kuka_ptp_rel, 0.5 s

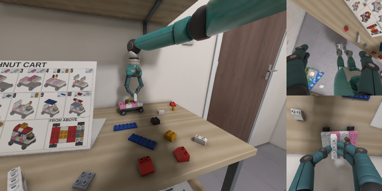R joints 92 72 -79 66 101 -81 -53, 579 -412 110, 1 4 -100, 39 92 4, 10, tips 0 -14 144, 12 13 146, -12 12 146. L joints 111 71 -59 98 110 -111 149, 456 220 342, 0 0 -100, 0 -100 0, 126, tips 0 75 145, 12 -74 147, -12 -74 147. Torso joints 448. Base. Head -46 15. Camera 170 -67 238, 67 -69 -27, -72 -70 0

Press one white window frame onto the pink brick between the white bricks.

R: PTP_REL {A1 -1.18, A2 0.59, A3 0.17, A4 1.15, A5 -0.40, A6 1.65, A7 -0.25}
R: GRIP(0.0)
